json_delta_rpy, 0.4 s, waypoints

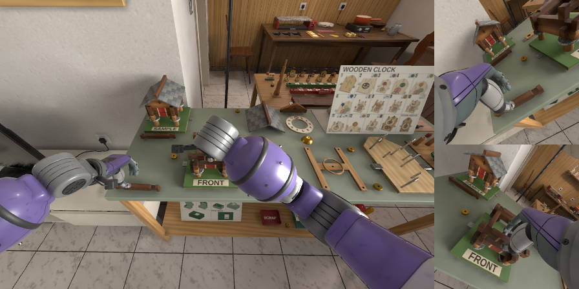R 476 22 136, 2 2 -100, 100 1 2, 11, tips 15 35 124, 23 60 125, 6 60 125, -10 43 56. L 426 290 74, 0 0 -100, -100 5 0, 28, tips 15 -25 124, 24 -68 125, 7 -68 125, -10 -41 66. Base. Head 0 48. Camera 148 0 553, 67 0 -74, 0 -100 0

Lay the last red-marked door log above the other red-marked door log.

{"right": {"position": {"x": -0.4, "y": -0.9, "z": -11.8}, "rotation": {"roll": 0.0, "pitch": 0.0, "yaw": -0.5}, "grip": 0.00, "thumb": {"thumb_x": 1.5, "thumb_y": 19.0, "thumb_z": -7.0}, "index": {"index_x": -1.4, "index_y": -9.4, "index_z": -3.4}, "middle": {"middle_x": -0.5, "middle_y": -9.3, "middle_z": -4.2}, "ring": {"ring_x": 0.0, "ring_y": 0.0, "ring_z": -0.1}}, "left": {"position": {"x": 0.0, "y": 0.0, "z": 0.1}, "thumb": {"thumb_x": 0.1, "thumb_y": 0.4, "thumb_z": 0.0}, "index": {"index_x": 0.0, "index_y": -0.1, "index_z": 0.0}, "middle": {"middle_x": 0.0, "middle_y": -0.1, "middle_z": 0.0}, "ring": {"ring_x": 0.0, "ring_y": 0.0, "ring_z": 0.1}}}
